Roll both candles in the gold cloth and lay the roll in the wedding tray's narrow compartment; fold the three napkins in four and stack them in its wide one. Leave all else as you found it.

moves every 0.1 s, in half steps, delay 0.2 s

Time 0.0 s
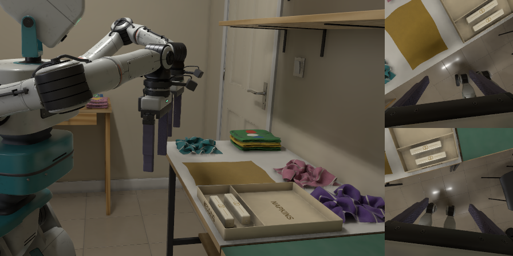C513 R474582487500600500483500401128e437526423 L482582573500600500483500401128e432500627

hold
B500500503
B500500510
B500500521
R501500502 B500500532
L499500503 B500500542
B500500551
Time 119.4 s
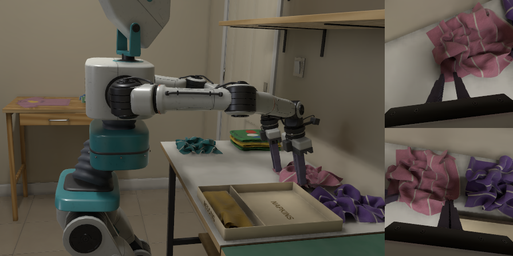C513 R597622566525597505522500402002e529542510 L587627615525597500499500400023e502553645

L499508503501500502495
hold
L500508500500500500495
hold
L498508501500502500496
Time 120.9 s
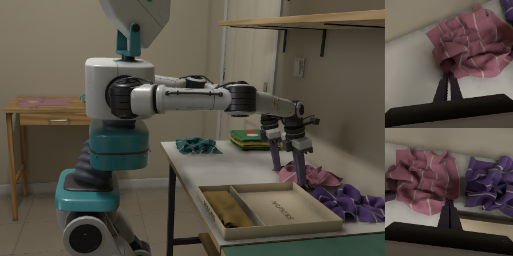C513 R597622566525597505522500402002e529542509 L587627615525597500499500400008e502553645

hold
L498508501
L498508501500500500506
hold
L499510503
L499510503501500502495
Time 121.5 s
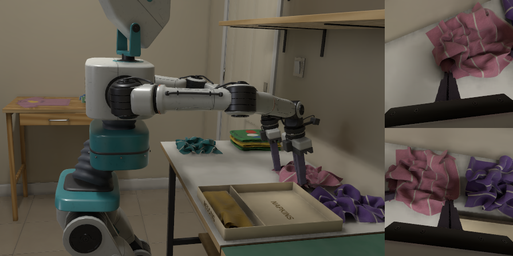C513 R597622566525597505522500402002e529542509 L587627615525597500499500400002e502553645

hold
hold
hold
hold
hold
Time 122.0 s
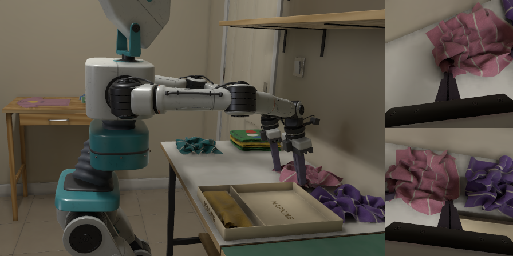C513 R597622566525597505522500402002e529542509 L587627615525597500499500400002e502553644

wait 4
R499490503 L494490507500492500500
R495478504 L490472511500482500500
R491472504 L489458514500480500500
R491472504499500498500 L488456512500480500500
R493474505 L488458512500480500500
R492472506500502500500 L488456512500482500500
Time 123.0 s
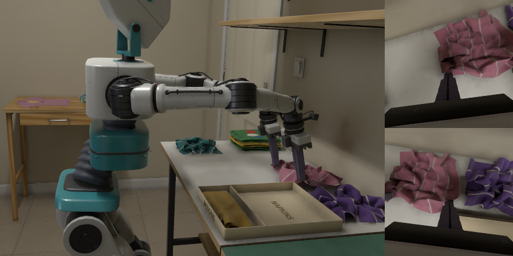C513 R596617567525597505522500402002e529540509 L585621618525597503511500401002e501550648

R485460506 L482450514500488500500
R480450509 L478444514
R478444510 L476444515e489464531
R476444510 L477444517
R478442510 L476444515
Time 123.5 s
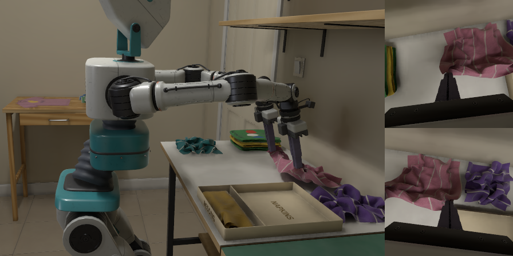C513 R591605569526596505521500402002e528533507 L580606622525597506521500402002e499541657

R478442510 L476444515
R476444510 L476444515
R475444509 L476442515
R466438508 L466438513
R459434507 L458434509e477462527
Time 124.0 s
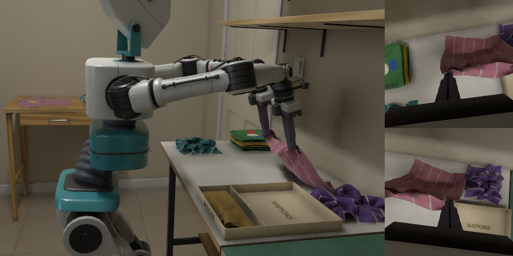C513 R586591572526596505521500402002e527526506 L574592625525597505521500402002e495534663

R455432507e484458494 L454432509e474460526
R455432507 L454432509e475464524
R455432507 L454432509
R455432507 L454432509
R454434505 L455434511
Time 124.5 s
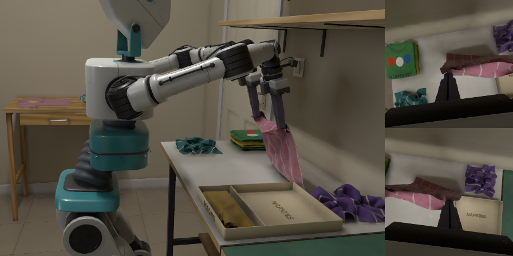C513 R574573574526596505521500402002e523516504 L562574628525597505521500402002e489525670

R454434505 L454434509
R451442504 L451442504
R450450500 L450450500
R449454498 L449454498e475472513
R448456496 L449456498e474470511
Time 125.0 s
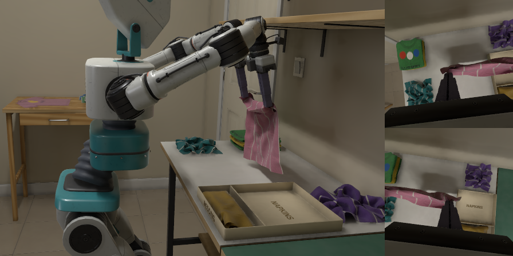C513 R561555575526596505521500402002e519507503 L549557630525597505521500402002e483517675

R449456498 L447456499e467462510
R449454498 L448456496e464460507
R446454497 L448454496e460456504
R451458497 L451458497e465462504
R470476500 L470474500
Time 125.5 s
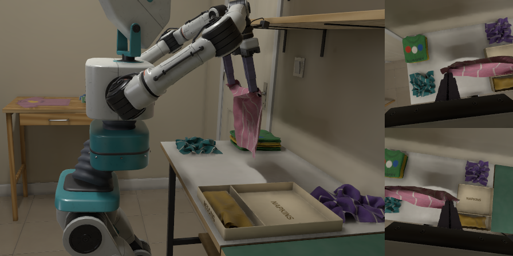C513 R547543574526596505521500402002e514500501 L535544629525597505522500402002e474508679

R492492501 L492492501
hold
R502502499
hold
hold
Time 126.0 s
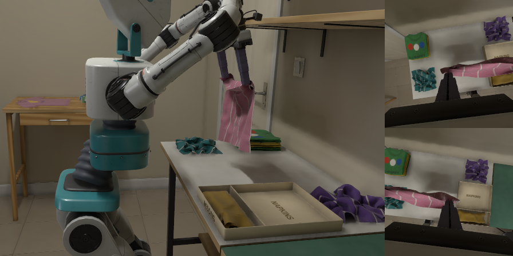C513 R542538574525597505521500402002e511497501 L530539629525597505521500402002e470503679

hold
hold
hold
hold
hold
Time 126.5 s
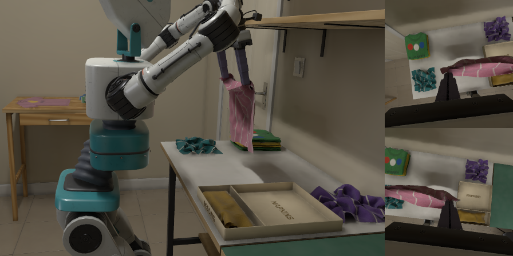C513 R542539574526597505521500402002e511497501 L530539629525597505521500402002e470503679

hold
hold
hold
hold
hold
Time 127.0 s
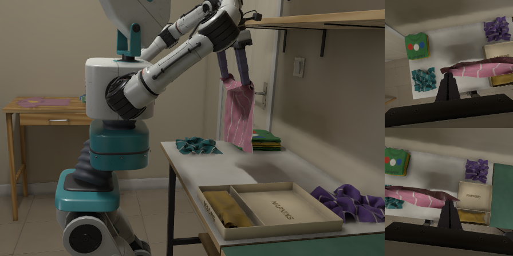C513 R542539574526597505521500402002e511497500 L530539629525597505521500402002e470503679

hold
hold
hold
hold
hold
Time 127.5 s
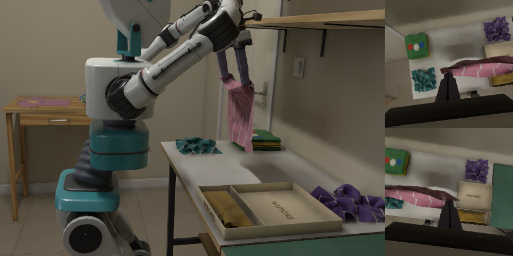C513 R542539574526597505521500402002e511497500 L530539629525597505521500402002e470503679

hold
hold
hold
hold
hold
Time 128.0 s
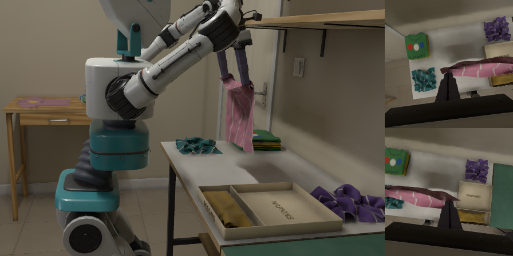C513 R542539574526597505521500402002e511497500 L530539629525597505521500402002e470503679

hold
hold
hold
hold
hold
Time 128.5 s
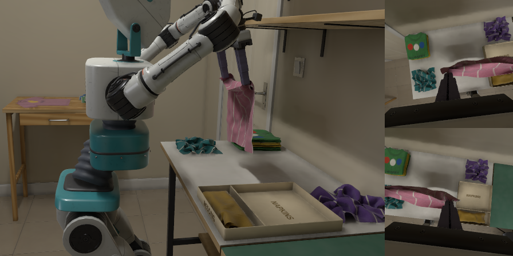C513 R542539574526597505521500402002e511497500 L530539629525597505521500402002e470503679

hold
hold
hold
hold
hold
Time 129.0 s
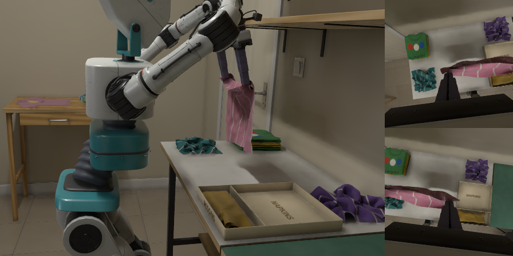C513 R542539574526597505521500402002e511497500 L530539629525597505521500402002e470503679

hold
hold
R482502493500500504500 L480502500499500503500e485490505
R461506486499500507500 L461504500499500507500e473484507
R454506485497500508500 L449504498500500509500e476488510
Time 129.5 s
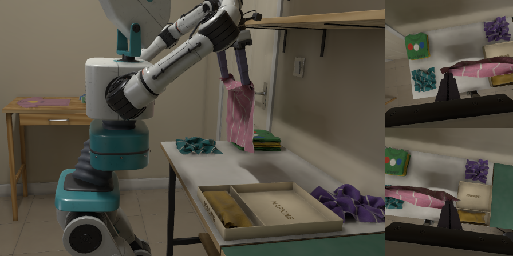C513 R542539574525597505521500402002e511497500 L530540629525597505521500402002e470503679

R456506484498500510500 L451504497498500510500e483496512
R456508484498500512500 L454504500498500510500
R456508484498498510500e493498483 L454504500498500510500
R464508487498500510500 L461506500500500509500
R472508490497500508500 L470508500500500509500
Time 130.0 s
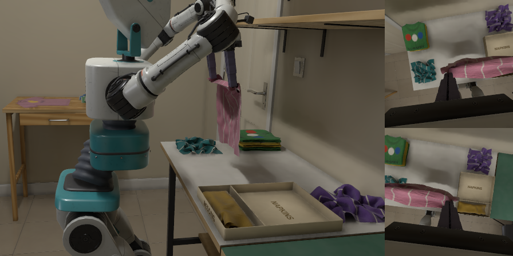C513 R530541570517598504521500402002e510497496 L517541629517598504521500402002e464501682

R476510491497500508500 L476510500500500509500
R476510491499500507500 L476510500499500507500
R474508491499500507500 L474508500499500507500
R474508491499502507500 L474508500499498507500
R477508492497502508500 L474510500499498507500
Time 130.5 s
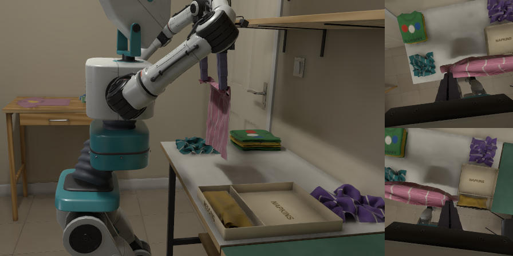C513 R522543567510599503522500402002e510498494 L509543628510599502521500402003e462502684

R479508492496500506500 L476508500501500506500
R485506496 L485504500
R495502498501500502500 L494502501501500502500
hold
hold
